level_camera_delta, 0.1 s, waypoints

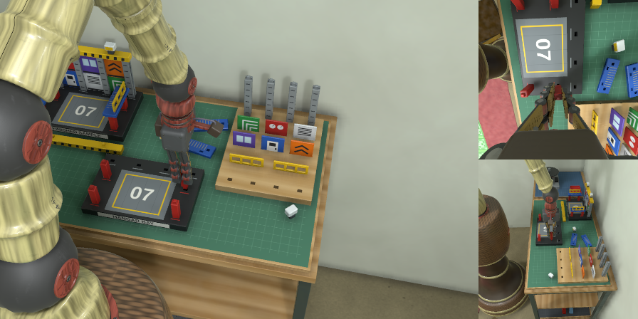R -120 998 804, 0 100 0, 20 0 98, 15. Base. Camera 1094, 0 76 65, 100 -1 0

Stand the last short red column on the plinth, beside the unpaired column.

R500505499499500499492 B501500500
